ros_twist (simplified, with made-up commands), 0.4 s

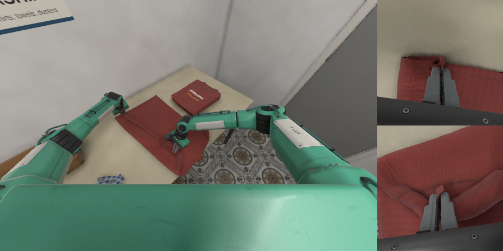R 446 83 843, -29 30 -91, 72 70 0, 5. L 746 500 836, 26 26 -93, 70 -72 0, 3. Base. Head 0 55. Camera 129 2 1560, 57 0 -82, 0 -100 0

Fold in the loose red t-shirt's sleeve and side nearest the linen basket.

right_twist: {linear: {x: -0.008, y: 0.009, z: 0.029}, angular: {x: 0.04, y: 0.04, z: 0.00}}
right_gripper: {position: 0.006}
left_twist: {linear: {x: 0.000, y: 0.000, z: 0.000}, angular: {x: 0.00, y: 0.00, z: 0.00}}
left_gripper: {position: 0.000}
cmd_vel: {linear: {x: 0.000, y: 0.000}, angular: {z: 0.000}}
head: {pan: 0.00, tilt: 0.00}
